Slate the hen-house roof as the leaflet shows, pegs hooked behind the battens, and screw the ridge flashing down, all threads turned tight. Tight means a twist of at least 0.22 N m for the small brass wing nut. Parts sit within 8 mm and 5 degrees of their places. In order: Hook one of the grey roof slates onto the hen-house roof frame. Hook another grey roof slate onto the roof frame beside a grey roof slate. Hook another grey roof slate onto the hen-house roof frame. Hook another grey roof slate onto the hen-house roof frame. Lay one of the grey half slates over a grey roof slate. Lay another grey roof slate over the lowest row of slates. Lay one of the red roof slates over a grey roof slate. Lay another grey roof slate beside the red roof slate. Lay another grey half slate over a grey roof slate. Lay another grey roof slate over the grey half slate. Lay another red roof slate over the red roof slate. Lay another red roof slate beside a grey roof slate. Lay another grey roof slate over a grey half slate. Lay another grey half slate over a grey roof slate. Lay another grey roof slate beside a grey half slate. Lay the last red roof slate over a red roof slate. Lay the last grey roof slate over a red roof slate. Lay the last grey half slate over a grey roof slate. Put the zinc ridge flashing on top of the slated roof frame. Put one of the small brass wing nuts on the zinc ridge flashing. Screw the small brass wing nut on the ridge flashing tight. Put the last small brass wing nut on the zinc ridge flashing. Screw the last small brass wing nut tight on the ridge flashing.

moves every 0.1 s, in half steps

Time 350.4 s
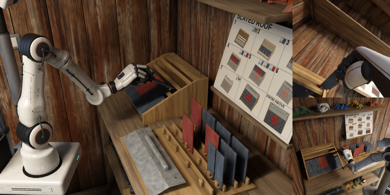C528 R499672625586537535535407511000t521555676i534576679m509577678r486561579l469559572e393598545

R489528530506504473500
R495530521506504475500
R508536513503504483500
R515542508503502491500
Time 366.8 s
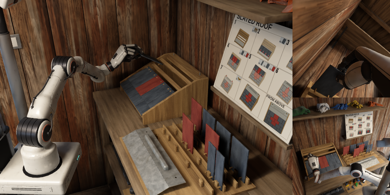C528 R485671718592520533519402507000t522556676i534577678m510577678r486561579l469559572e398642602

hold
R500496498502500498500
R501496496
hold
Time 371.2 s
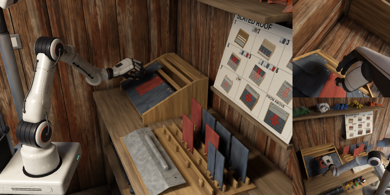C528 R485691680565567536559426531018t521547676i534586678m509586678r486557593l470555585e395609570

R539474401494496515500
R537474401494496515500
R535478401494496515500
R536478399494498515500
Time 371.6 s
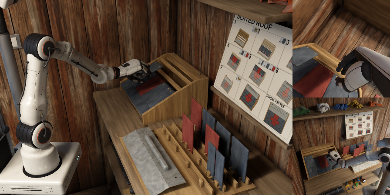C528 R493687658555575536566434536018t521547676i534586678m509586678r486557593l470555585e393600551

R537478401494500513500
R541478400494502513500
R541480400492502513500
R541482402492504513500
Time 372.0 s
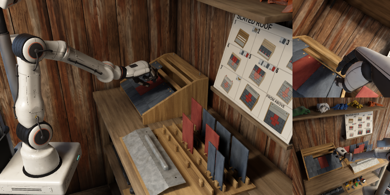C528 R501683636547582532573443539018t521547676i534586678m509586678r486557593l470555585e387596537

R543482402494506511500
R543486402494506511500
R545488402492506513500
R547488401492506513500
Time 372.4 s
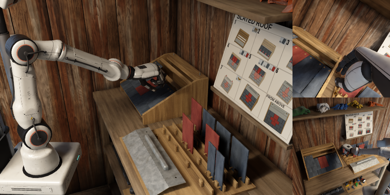C528 R510680615539588526579453539018t521547676i534586678m509586678r486557593l470555585e383595530

R549490403492506513500
R551496403490506516500
R555496400490508516500
R557498402490508514500
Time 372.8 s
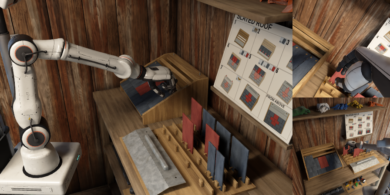C528 R520679595529594519586466537018t521547676i534586678m509586678r486557593l470555585e384595529

R557496404488508514500
R557496404488508514500
R556496406488510514500
R554498406488508514500
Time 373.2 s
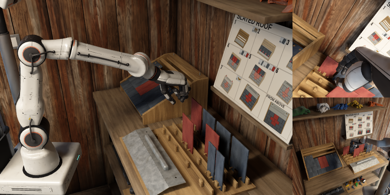C528 R532679574519598510591479535018t521547676i534586678m509586678r486557593l470555585e393596530

R552500407488508514500
R549508413487506520500
R541518425487504522500
R525532455491502518500
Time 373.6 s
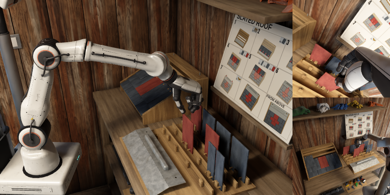C528 R542682556503600502595496532018t521547676i534586678m509586678r486557593l470555585e407600529

R508536487496500511500
R498524502497500505500
hold
hold
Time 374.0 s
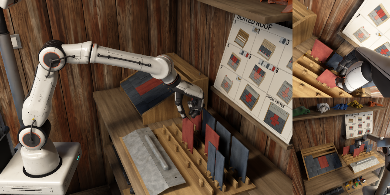C528 R542687555499600500595501533018t521547676i534586678m509586678r486557593l470555585e412602530

hold
hold
hold
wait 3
R498518498
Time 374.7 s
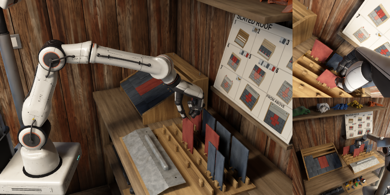C528 R542687556500600500595500532018t521547676i534586678m509586678r486557593l470555585e411602530

R496536499
R496542499
R498532498
R498518498
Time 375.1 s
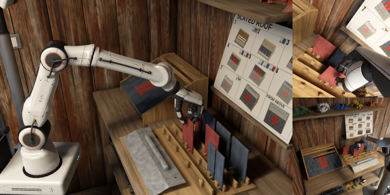C528 R542695556499600500595501533018t521547676i534586678m509586678r486557593l470555585e413602530

hold
hold
hold
Rt500502500i500496500m500497500
Rt500504500i500494500m500495500
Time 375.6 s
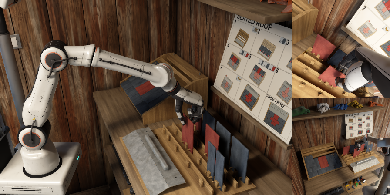C528 R542695556500600500595500533017t521547676i534586678m509586678r486557593l470555585e413602530

Rt500504500i500494500m500495500
Rt500504500i500494500m500495500
Rt500504500i500494500m500495500
Rt500504500i499493499m500495500
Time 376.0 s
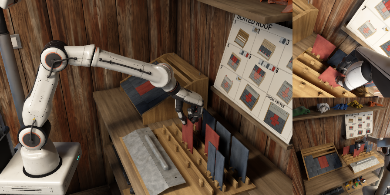C528 R542695556500600500595500532005t521552676i534578679m509579678r486557593l470555585e413602530

Rt500499500i499498499m500495500
Rt501505498i499496498m500498498l500500499
Rt502516494i498492497m500495496r499501497l500500497
Rt503527490i497488496m499491494r500500496l501500496
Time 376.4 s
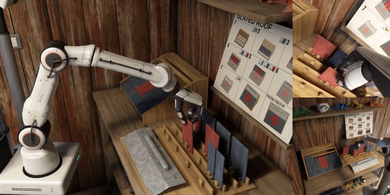C528 R542696556499600500595501532002t522553676i534576678m509576677r486557592l470555584e413603530

R498492498t503527490i497487495m499489495r500500496l501501496
R498466498r500500496l501501496
R498434498500500498500r500500496l501501496
R494410499503500491500r500501496
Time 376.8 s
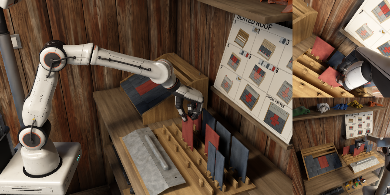C528 R542689556500600500595500532000t521554676i534575678m508576677r486557587l470557578e411602530

R487404506506502485500r500501496l500501497
R475418530508502476500
R461436559512500472500t502525490m499489494r499501496l500501497
R450452577514498471500
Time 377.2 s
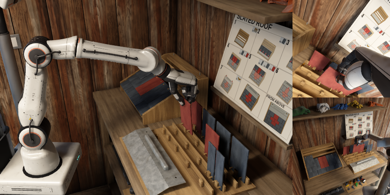C528 R538672563517598506593482531000t521554676i534575678m508576678r486558583l470558575e397597529

R444458582514496471500r499501497l500501498
R440462583514496473500
R440462583516496473500r500502499l500501499
R443462584516494473500
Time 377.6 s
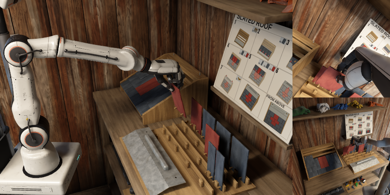C528 R527663582538591516586459530000t521555676i534575678m508577678r486559580l469559573e379595527

R445464584516494475500
R446466590516494475500r499502499
R446468594516494475500
R449474599514494475500
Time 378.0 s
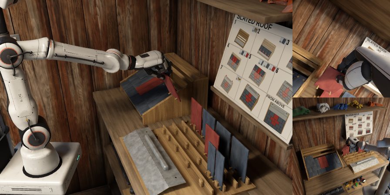C528 R516656602554580528575440528000t521555676i534575678m508577678r485561579l469559573e372595523

R456482602511492478500
R462488603511492478500
R466494603511494478500
R468500604509496478500
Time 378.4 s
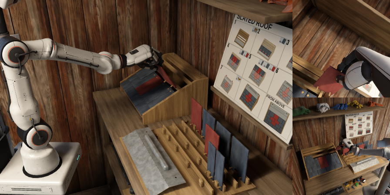C528 R509653624565567535562426526000t521555675i534576678m508577678r485561579l469559573e377595526

R470504606509496478500
R474508603509498480500t503524491m500487493
R474508603509500478500
R474512603507502479500
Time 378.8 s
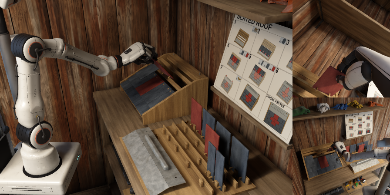C528 R503655649575554538550416522000t521555675i534576678m509577678r485561579l469559573e388597540

R474514603507502479500
R472514602507502479500
R470514600509504478500
R467516598509504478500
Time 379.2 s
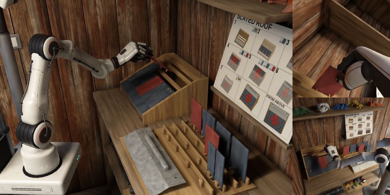C528 R498657672583541538537409517000t521555675i534576678m509577678r485561579l469559573e395604561

R465522599509504478500
R471532586510508476500
R479544568512510476500
R496552539509508482500
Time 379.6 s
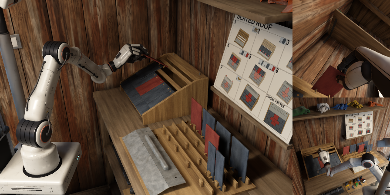C528 R492664691591524534523403509000t521555675i534576678m509578678r485561579l469559573e399619583

R510548515504504489500
R512526500
hold
hold
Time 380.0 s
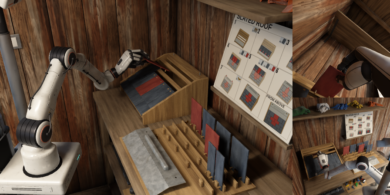C528 R494671693592520533519402507000t521555675i534576678m509578678r485561579l469559573e402626590

hold
Rt503523491i496486494m499486492
R500496498502500498500
R506502499504502497500
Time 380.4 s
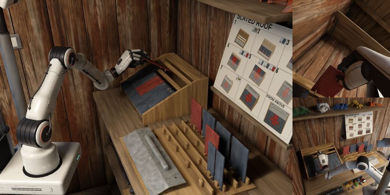C528 R494671693592519533518402506000t521555675i534576678m510578678r485561579l469559573e402626590

R516512501506502501500
R519520503506502501500
R510520500
R502518500
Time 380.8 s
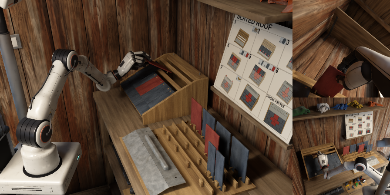C528 R497675694593519532519402503000t521556675i534576678m510578678r485561579l469559573e404630593

R500514498500496498500
R500514498500494498500
R500516498500494500500
R491520497500494502500t503522492m498485491
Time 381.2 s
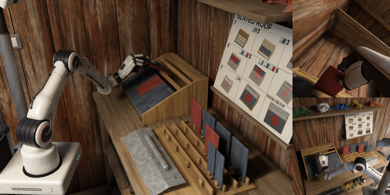C528 R498679695591519535519402504000t521556675i534576678m510578678r485561579l469559573e405632593

R483522493499496504500
R476528492497496507500
R476536492496498511500
R480542491496502513500
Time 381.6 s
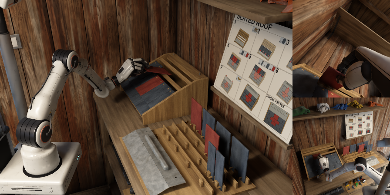C528 R494687693589525537525403507000t521554676i533575678m510576676r485561579l469559573e403631593

R485542494494504513500t503524491i497487495m498488494
R489532496496502511500
R493512497
R497502496t504527490i498489496m499490495
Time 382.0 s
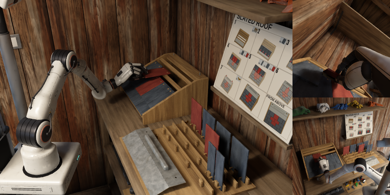C528 R491694693588532535531405509001t521552677i533574678m508575676r485561579l469559573e402631594

hold
hold
R502508500495504509500t502514496i498495498m500495498
R504518501492508515500t499500500i499500500m500499500
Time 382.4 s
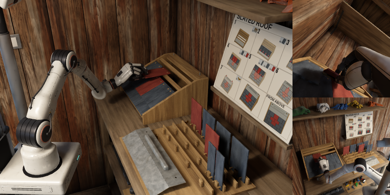C528 R491695693588534534533406509002t521551677i534574678m508575676r485561579l469559573e402631594

R504524501494508515500t500500499i500501500m500501500
R504530497t500501499i500502500m500502500
R493524495t501503499i500503500m500502500
R482518491t501503499i500503500m500502500
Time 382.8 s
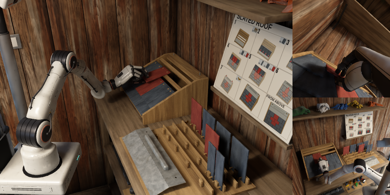C528 R491700693587540530538408510010t520547677i534578678m509580677r485561579l469559573e401633595

R474520488t501498499i500510500m500506500r500498505l501498503
R468516487i500509499m500506500l500498504
R457502485t500494500i499508499m500505500r500497509l501497508
R456486479499500504500t500493501i500502500m500502501r500499506l500499505
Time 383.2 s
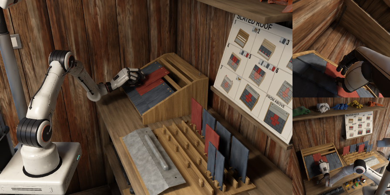C528 R484703690586540530539408510019t521547676i534588677m509587677r485559585l469557577e398631595

R486476466494496513500t500498501i500499501m500500501r500500505l501500504
R522470450491492522500t500502500i500497500m500499500r500500503l501500502
R545470428490492524500t500503500i500498500m500499500r500500503l501500502
R553472414492496524500r500500503l501500502
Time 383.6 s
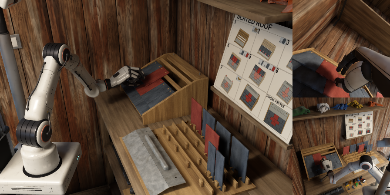C528 R486699680579553531550415517019t522546676i534586678m509587678r486558591l469556582e398618583

R554472408493498521500r500499502l501500502
R552474407493498519500r500499502
R551476403493500517500l500499501
R548478405495500517500
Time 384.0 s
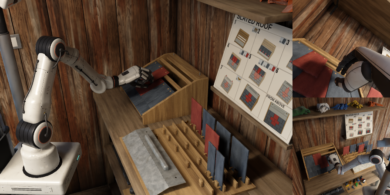C528 R497695659570566529562425522018t522547676i534586678m509586678r486557594l470556584e398606564

R548476405495500517500
R550476405495500517500
R550476407494500515500l501500500
R550476407494502515500
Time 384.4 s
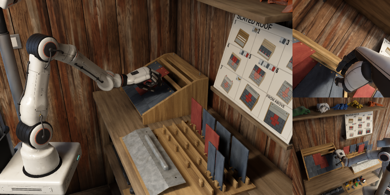C528 R508691638560575527571434526018t522547676i534586678m509586678r486557594l469555584e396599547

R550478405494504515500
R550478405494504513500
R550478407494504513500
R550478407494504513500
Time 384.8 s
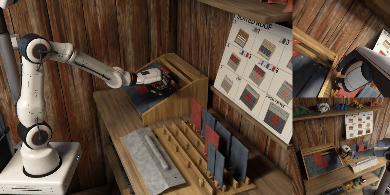C528 R519687617552583522578444527018t522547676i534586678m509586678r486557594l470555584e392597537

R550482407494504513500
R552482405494504513500
R552482407494502513500
R554480406494502513500
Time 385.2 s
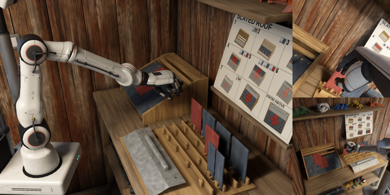C528 R530684597542589518584454528018t522547676i534586678m509586678r486557594l470555584e392596533

R553482404494504515500
R553486404494504515500
R555488402492502513500
R555486404492502513500
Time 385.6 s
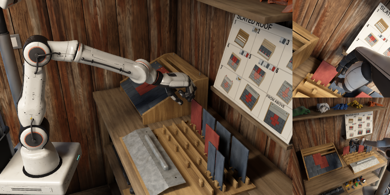C528 R541681577532594513590466529018t522547676i534586678m509586678r486557594l470555584e398597531

R555486404492502513500
R554488406492502513500
R550490407492502513500
R548490405492502511500
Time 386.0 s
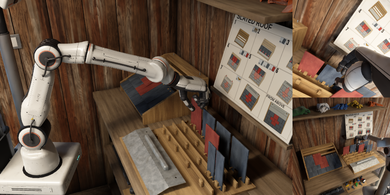C528 R553679556520598508593478529018t522547676i534586678m509586678r486557594l470555584e410601529

R547494403492502511500
R544498406492502513500
R539510413493500517500
R531520426493496519500
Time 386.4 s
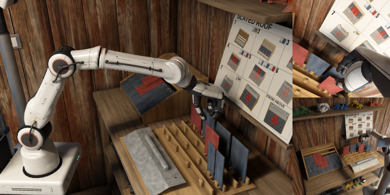C528 R562679535508600502595491530018t522547676i534586678m509586678r486557594l470555584e424608524

R516532459494496515500
R504538489497498509500
R498524502
hold
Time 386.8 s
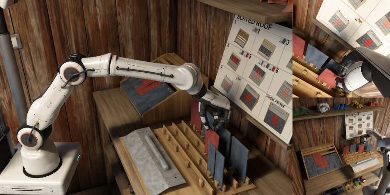C528 R564687530500600500595500532018t522547676i534586678m509586678r486557594l470555584e432613522

hold
hold
R500518502
R500536502
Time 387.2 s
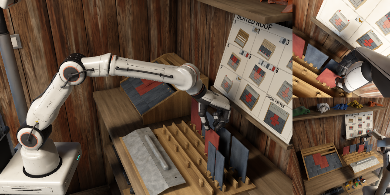C528 R564687530500600500595500532018t522547676i534586678m509586678r486557594l470555584e432613522

R500542500
R500532500500500500500
R498518500
hold
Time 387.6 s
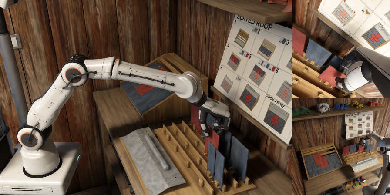C528 R565696530500600500595500532018t522547676i534586678m509586678r486557594l470555584e433615522

R498496498
hold
Rt500502500i500497500m500497500
Rt500504500i500495500m500495500
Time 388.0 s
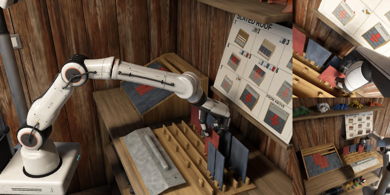C528 R565695530500600500595500532016t522548676i534585678m509585678r486557594l470555584e433614522

Rt500504500i500495500m500495500
Rt500504500i500495500m500495500
Rt500504500i500495500m500495500
Rt500504500i500495500m500495500
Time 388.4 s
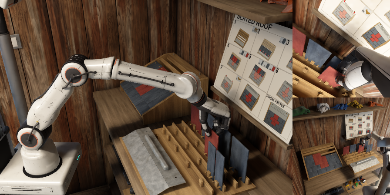C528 R565695530500600500595500532004t522552677i534578678m509578678r486557594l470555584e433614522

Rt499504500i500494500m500495500
Rt500505499i499498499m500498499r500500499
Rt501516494i498494497m499494496r500500496l500501497
Rt503526490i497490495m499490494l501500496
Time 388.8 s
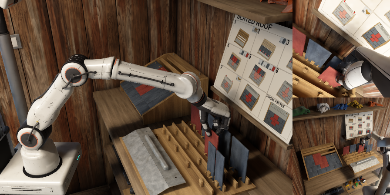C528 R565695530500600500595500532001t522555676i534577678m509577678r486557591l470556583e433614522

R498492498t503526489i497488494m499488493r500500496l501501496
R498466498i497486495m499487494r500500496l501501496
R498436500r500501496
R496414501499502494500m499487494r500501496l501501497
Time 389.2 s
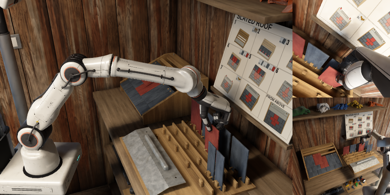C528 R565687530501600500595499532000t522555676i534576678m508576678r486557587l470557578e432614522

R491412506500504488500i497487495r500501496l500501497
R476426526503504481500
R463446546504504477500r500501496l500501497
R452458566504504477500
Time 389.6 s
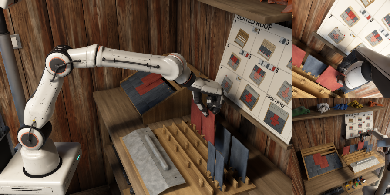C528 R560673538516599502595484529000t522555676i534576678m508577678r486558582l469558574e419605525

R446464578507502479500r500501497l500501497
R440470581507500481500
R436472581507500481500r499502498
R436472581509500478500
